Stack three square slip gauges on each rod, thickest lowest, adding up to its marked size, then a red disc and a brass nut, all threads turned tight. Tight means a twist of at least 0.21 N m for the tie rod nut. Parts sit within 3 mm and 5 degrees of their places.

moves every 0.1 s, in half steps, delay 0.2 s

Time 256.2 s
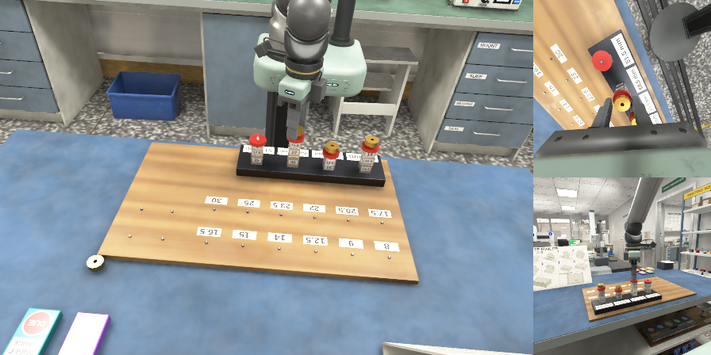C541 R519615419500600500536500593035e523497488

R500500500500392500500
R500500500500392500500
R501502502500396500500
R500502500500412500500
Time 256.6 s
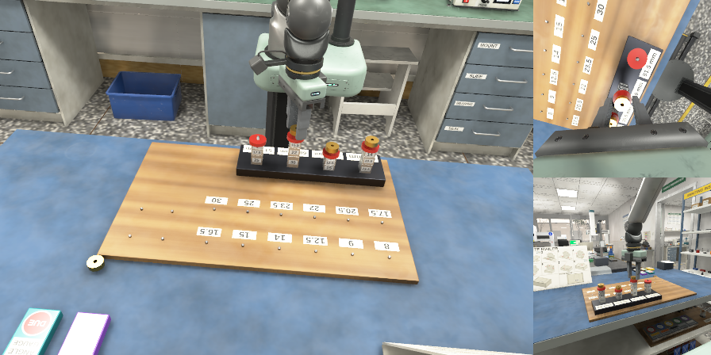C541 R519615419500600500455500589035e518497488

R500500500500432500500
R500500500500462500500
hold
hold
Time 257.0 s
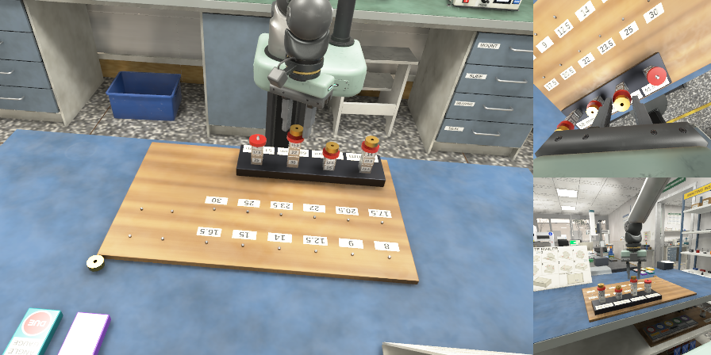C541 R519615419500600500412500548035e513498488

R500500500500504500465
R500500500500512500500
R500500500500532500500
R500500500500556500500e522498499
